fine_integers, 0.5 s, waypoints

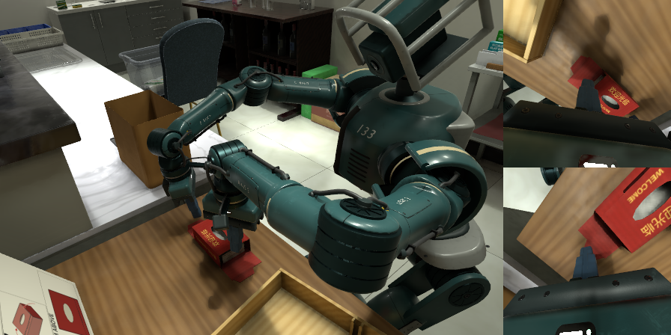R 513 22 31, -19 -2 -98, -9 100 -1, 0. L 406 181 68, 2 1 -100, 91 -41 1, 0. Base. Camera 354 718 600, 1 -84 -54, -100 2 -6
51276,2216,3131,1251,-29455,212,0,40602,18128,6796,26392,17005,311,0,0,0,0

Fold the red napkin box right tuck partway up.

52317,1858,3252,6658,-30168,1780,0,40281,18926,6396,29233,11676,266,0,-3,-18,1
